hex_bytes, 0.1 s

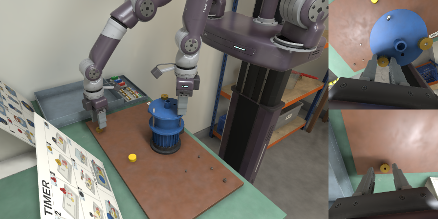R -239 578 739, 0 100 1, 68 0 -74, 44. L 72 437 643, 0 100 0, 4 0 100, 31. Base. Camera 639, 2 57 82, 100 -3 0

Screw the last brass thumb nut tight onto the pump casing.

8008008008008008008807FB802804805808A57FA0800800800
